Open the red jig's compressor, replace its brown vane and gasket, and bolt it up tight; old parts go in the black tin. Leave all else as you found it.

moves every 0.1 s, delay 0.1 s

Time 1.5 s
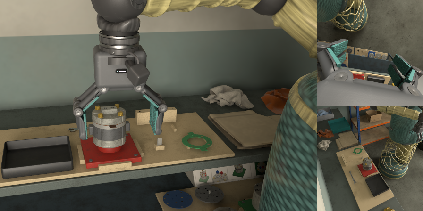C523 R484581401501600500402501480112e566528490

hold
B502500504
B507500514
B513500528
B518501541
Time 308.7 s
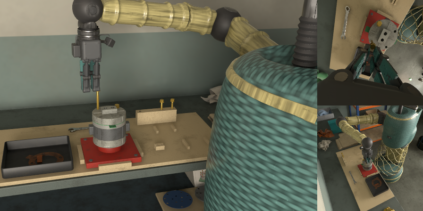C523 R449608528500600500538500408012e557566580

R500527499
R500525499
R500518500
R500510500500504500500
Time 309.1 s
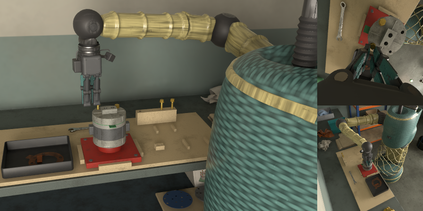C523 R449619528500600500538500408012e557571581

R499504503500523500500e501503501
R500501507500542500500e503499501
R501501509500551500500e505496501
R503501509500552500500
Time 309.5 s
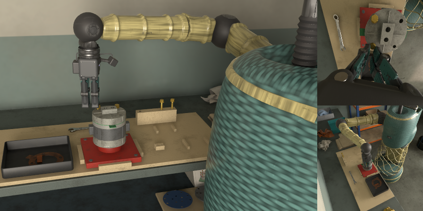C523 R448621530500600500496500400012e558572582

R504501508500551500500
R506501508500551500500
R507501506500551500500e510494502
R508501505500551500500e509496502
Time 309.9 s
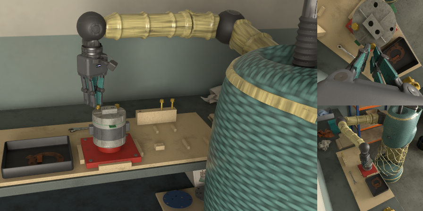C523 R450621534500600500427500432012e561568582

R509501503500551500500e510494502
R510501502499551500500e510492501
R510501500499550500500e510492501
R505501499500526499510
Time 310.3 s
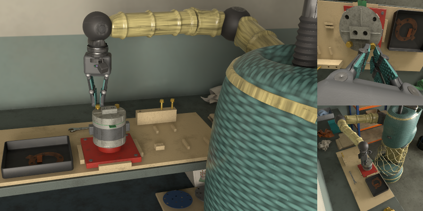C523 R454621536499600500400499503012e565566583

R497501500500485499507
R492501500500458499500
R491499498501450500500e490509499
R491499496501449500500e490510499
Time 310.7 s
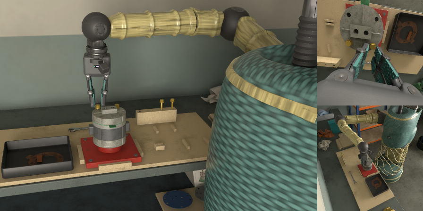C523 R453621535500600500403500477019e565566583

R492499495500450500500e489508498
R493499494500450500500e490506498
R494500492501449500500e490506498
R496500491501448500500e490508498
